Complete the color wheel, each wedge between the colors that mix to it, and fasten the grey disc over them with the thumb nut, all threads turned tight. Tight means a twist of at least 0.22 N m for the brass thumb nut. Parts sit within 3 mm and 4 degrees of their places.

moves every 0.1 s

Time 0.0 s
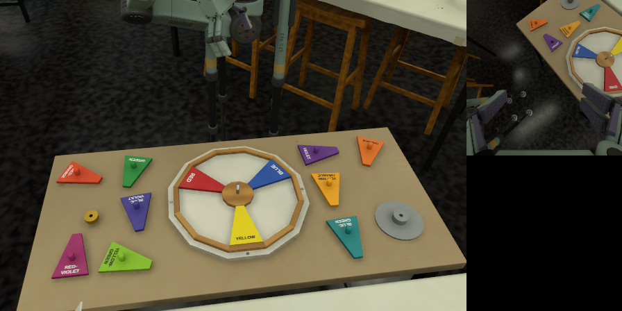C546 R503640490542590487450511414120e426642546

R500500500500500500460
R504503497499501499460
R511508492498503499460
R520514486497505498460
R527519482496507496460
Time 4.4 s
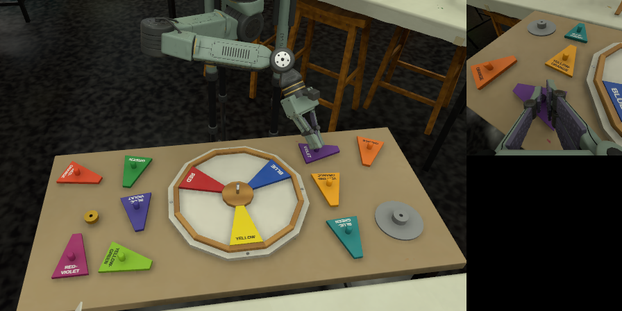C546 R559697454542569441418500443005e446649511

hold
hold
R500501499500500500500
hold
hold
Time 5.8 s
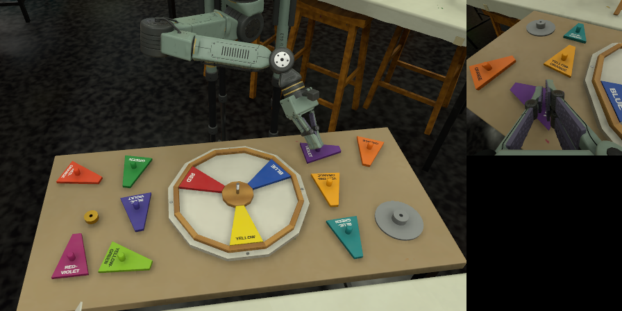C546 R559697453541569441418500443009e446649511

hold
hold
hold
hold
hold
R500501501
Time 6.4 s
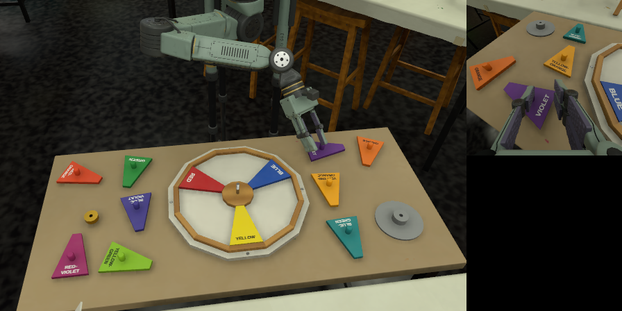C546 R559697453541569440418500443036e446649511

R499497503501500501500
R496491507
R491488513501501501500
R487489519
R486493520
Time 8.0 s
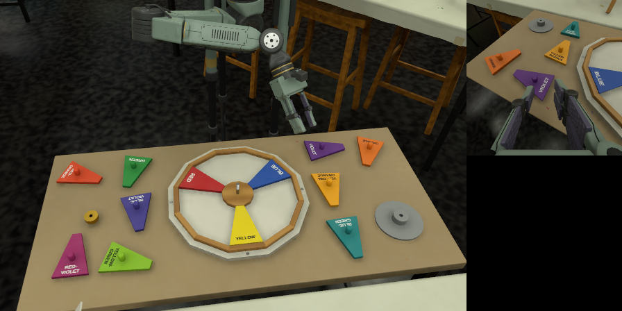C546 R551689465540571442417500444036e439644521

R506481509
R508490512
R508500513499500500500
R505506509
R503506505
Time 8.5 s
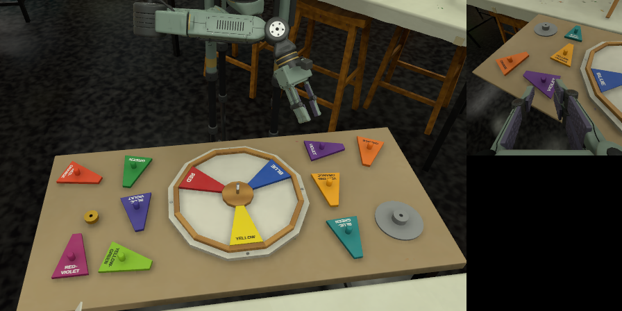C546 R555685471540570441417500444036e441641520

R501504502
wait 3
R500500500
hold
hold
R505501493
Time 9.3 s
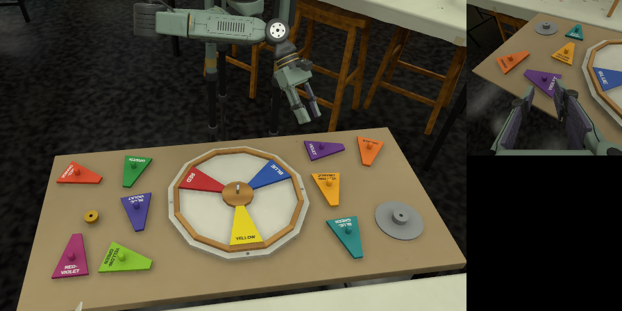C546 R555686471540570441417500444036e441641520

R509503486e511496490
R514507480e515498484
R515511478500501500500
R514515479
R511518483
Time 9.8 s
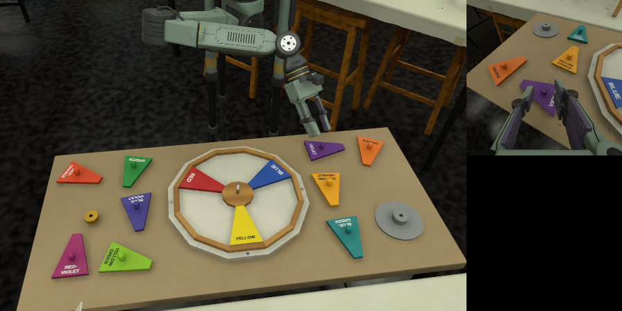C546 R562692461539570441417500444036e448641512

R508518489
R505516493500500500492
R502513496
R501510498
hold
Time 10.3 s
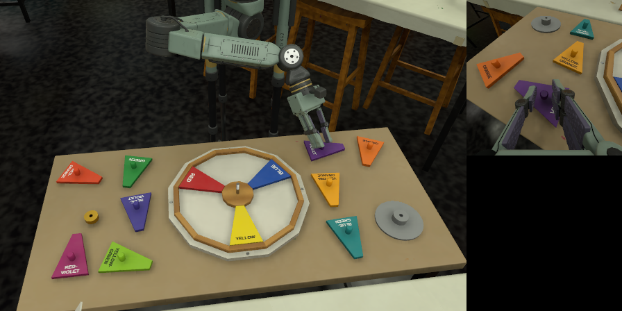C546 R564699458539570441417500444028e451646507

R500501500
R500500500
R500500500500500500479
hold
hold
hold
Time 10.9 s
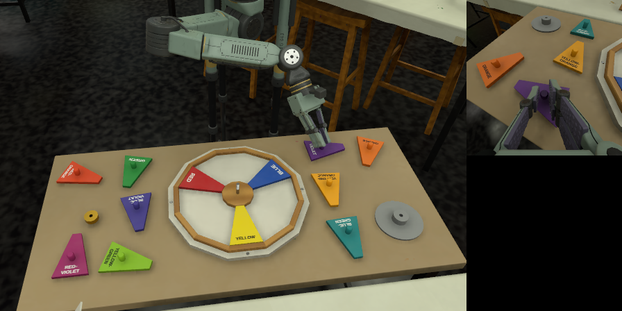C546 R564699458539570441417500444016e451646507

hold
hold
hold
hold
R499490499500501500500
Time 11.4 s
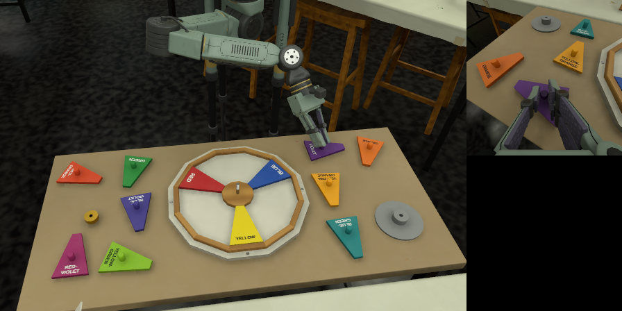C546 R564699458539570441417500444015e451646507

R497478498500503500500
R490469494500508500500
R484466491499513501500e502485505
R479471488500517501500e502493501
R477480487500518501500e504493500
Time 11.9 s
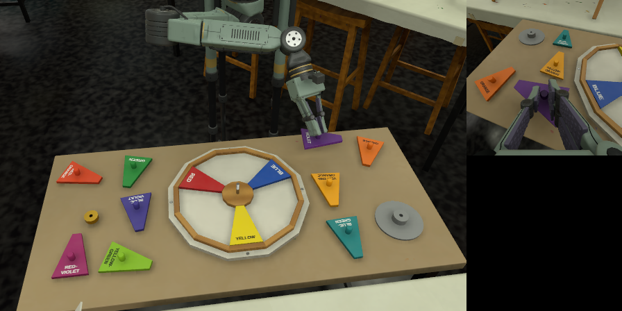C546 R558684455528570435409499459015e451640509

R474488486500520501500e504495498
R474494487500520501500e506505493
R473498488500521501500e505505493
R473500488500521501500
R472500489500521501500
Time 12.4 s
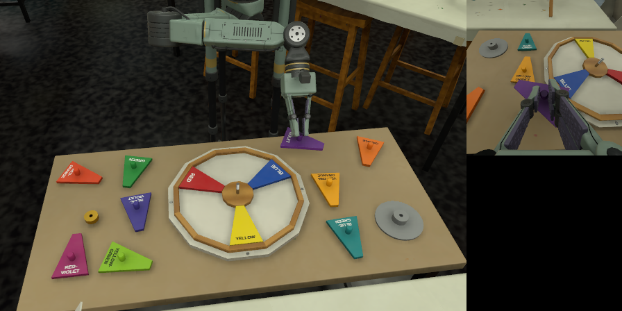C546 R544681448503571430400498494015e453640508

R473500491500520501500
R472500492500520501500
R472500492500519501500
R472500492500520500500
R472500493500520500500
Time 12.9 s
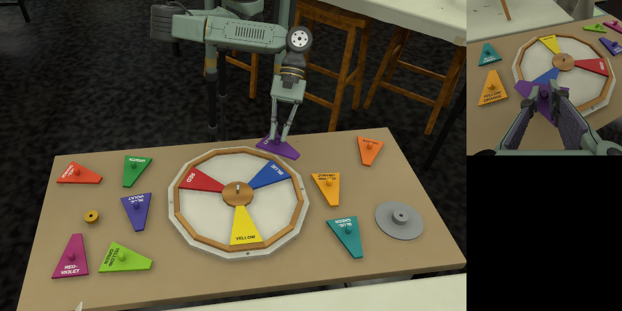C546 R529681443478571433404498530015e455636508

R472500494501520501500
R472500495501520501500
R472500495501520501500
R473501496500520500500
R474503497500519500500e506493500
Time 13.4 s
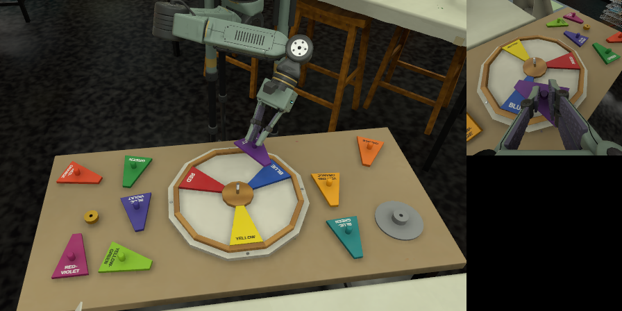C546 R514681441455572447421496561015e458634507

R475505497500518501500e505493500
R478506498501516501500
R481509499501514500500
R484511499500512500500
R488513499500510500500
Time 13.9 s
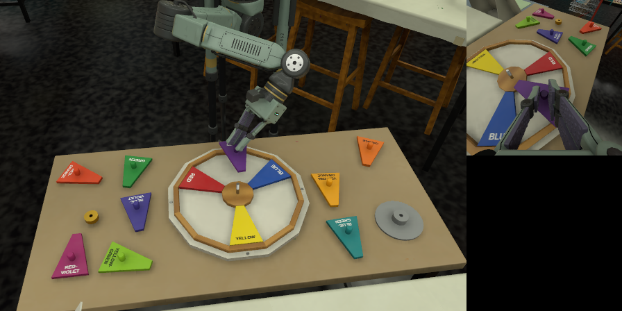C546 R503685440442572462441496581015e459634506

R493512500
R496510500500503501500
R498506500
hold
hold
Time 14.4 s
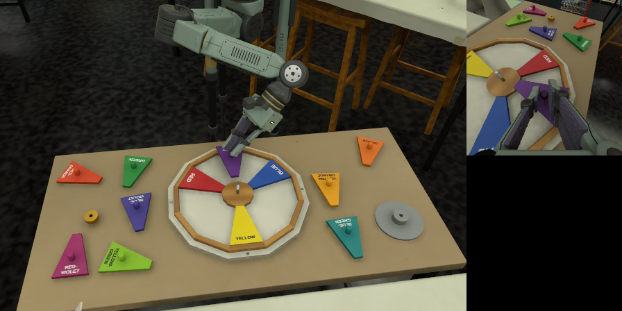C546 R501690440439571465446495584015e460636504

hold
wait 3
R500501500501500500500
R501503500
R501505499501500500500
R501506499501500500500
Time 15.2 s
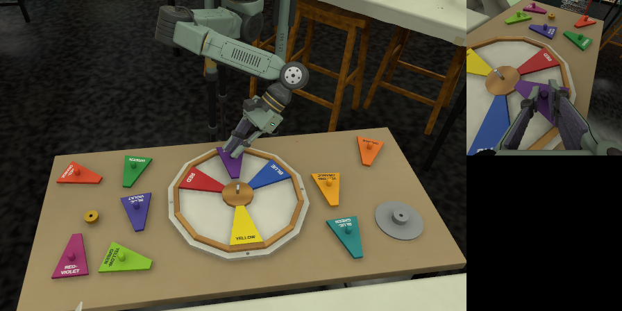C546 R501691440439572466446494584015e460637504

R501506499502500500500
R501505499502499500500
R500505499502499500500
R500505499502500500500
R500503499
